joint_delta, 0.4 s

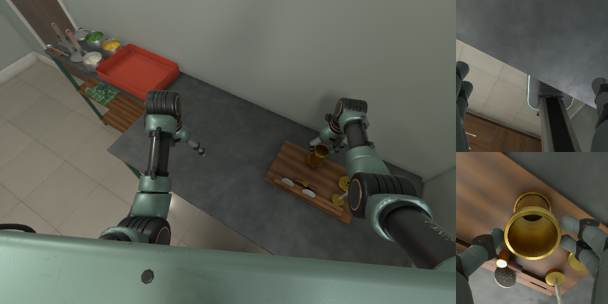R joints 37 9 43 7 -81 74, 592 -327 117, 0 0 -100, 17 -99 0, 59, tips 0 -38 145, 12 38 146, -12 38 146. L joints 13 -8 98 -8 -112 89, 479 195 218, 0 0 -100, 0 -100 0, 126, tips 0 75 145, 12 -74 147, -12 -74 147. Torso joints 877. Base. Camera 121 5 862, 50 4 -87, 8 -100 0

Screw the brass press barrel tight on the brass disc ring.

R497499506500496502499t500502500i500498500m500498500 B500500500
